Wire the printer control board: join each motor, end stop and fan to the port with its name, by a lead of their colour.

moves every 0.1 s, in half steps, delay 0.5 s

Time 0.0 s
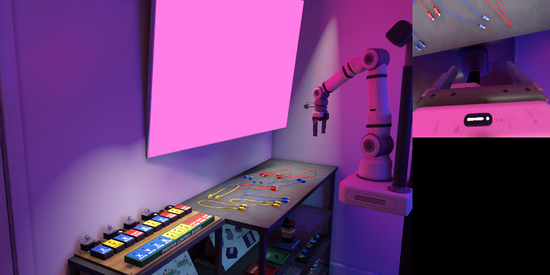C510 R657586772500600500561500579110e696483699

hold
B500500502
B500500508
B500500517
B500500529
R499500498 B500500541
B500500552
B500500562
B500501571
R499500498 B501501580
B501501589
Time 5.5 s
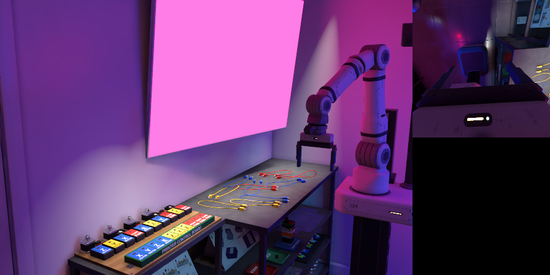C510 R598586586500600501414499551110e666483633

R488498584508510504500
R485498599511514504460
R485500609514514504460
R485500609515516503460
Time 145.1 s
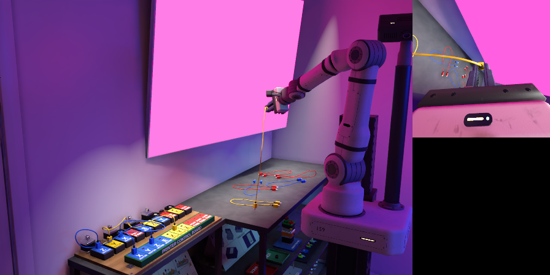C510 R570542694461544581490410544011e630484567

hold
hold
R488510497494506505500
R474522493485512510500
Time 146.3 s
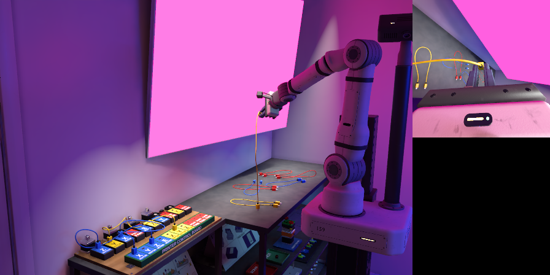C510 R561550691467551580508417556011e629483572

R425534470494530518500
R432528472495526517500
R440522473496522514500
R443520474497522512500
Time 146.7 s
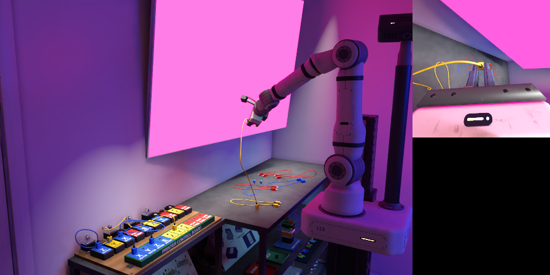C510 R547559687476555580533427560011e622483582

R437520469497526515500
R425520460497530518500
R419516452497532518500
R420512448498532520500
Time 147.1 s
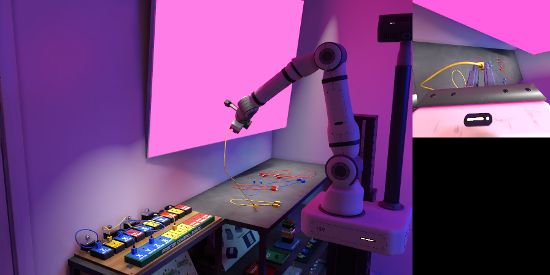C510 R531566681487555582555435553011e609484590

R424506443496532521500
R431500440496528521500
R444498445497522518500
R455498454497518515500
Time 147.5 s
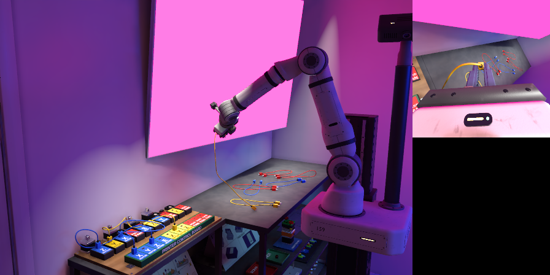C510 R514570672499556583574445539011e590490594

R455510454494520518500
R446530448493524521500
R444556452495528522500
R452578462497528522500
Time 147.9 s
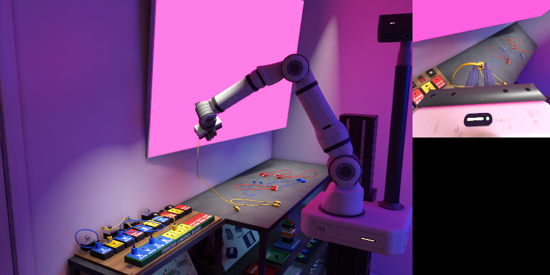C510 R501571661507558581587456524011e579494593

R462594474500528523500
R469604484502526522500
R471610490502524519500
R477610493502524519500
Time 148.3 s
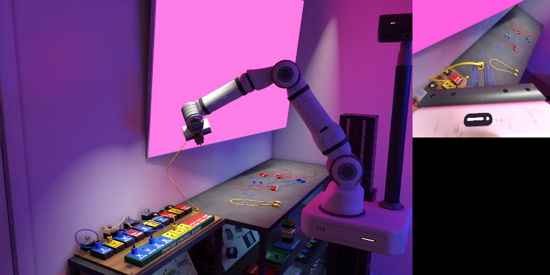C510 R488577649513563576596472507011e565502590

R476608496503526520500
R472606500501526520500
R464596506497528518500
R458580511490530516500
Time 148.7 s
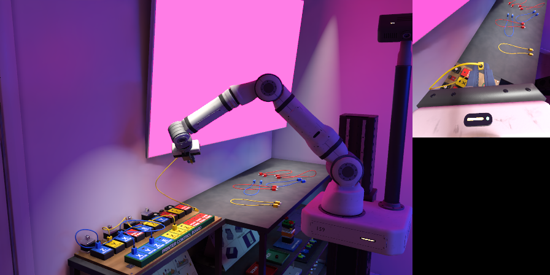C510 R482596645518565574598485489011e554511590

R454554516483528514500
R452534520478522510500
R455536521475516510500
R461548518476512509500
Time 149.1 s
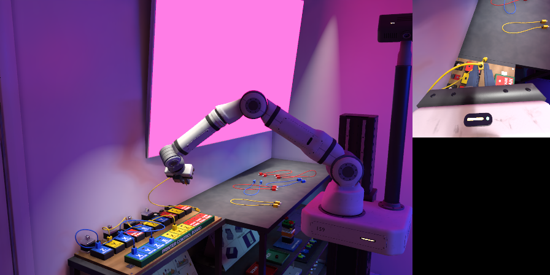C510 R475622645524567570594501467011e538531592

R476556512484508505500
R491552505
R498532501
hold
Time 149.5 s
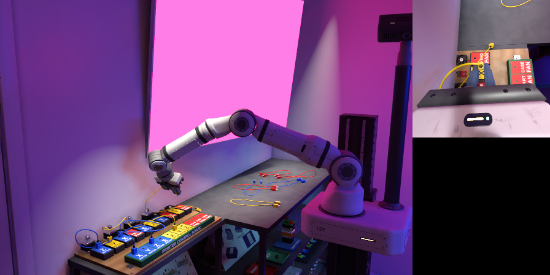C510 R466631648529577556587502452011e533544597

hold
hold
hold
hold
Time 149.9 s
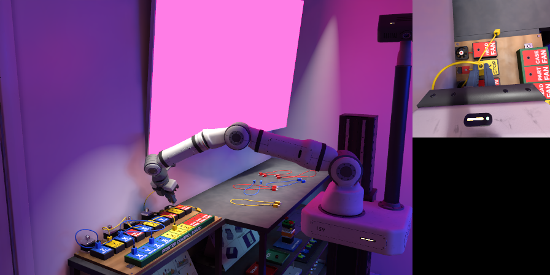C510 R462642651529583547585500447011e529558603

R494514502
R491528505
R494526505
R497514502498500501500
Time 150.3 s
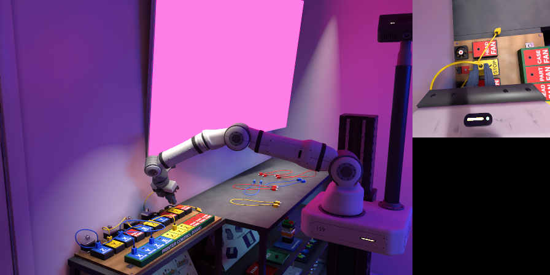C510 R462642651529583547585500447011e529558603

R500510500
R500514500
R500516500
R500520500
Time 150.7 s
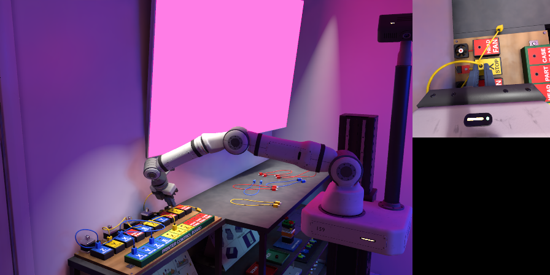C510 R461646651529583547585500447011e528562603

R500526500
R500528500
R500532500
R500534500
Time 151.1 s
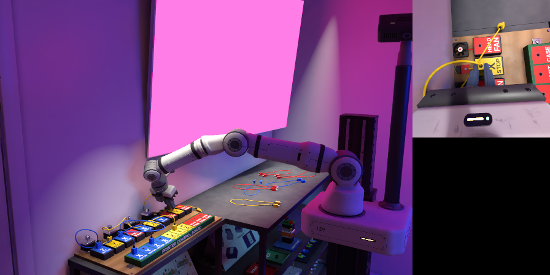C510 R461648651529584547585500447011e528564603

hold
hold
R500512500
R500500500
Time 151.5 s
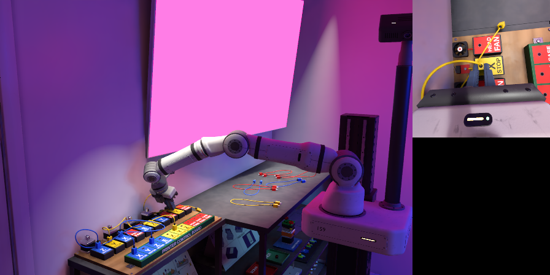C510 R461649651529583548585501447011e527566603

R500498500
hold
hold
R500498500500500500514
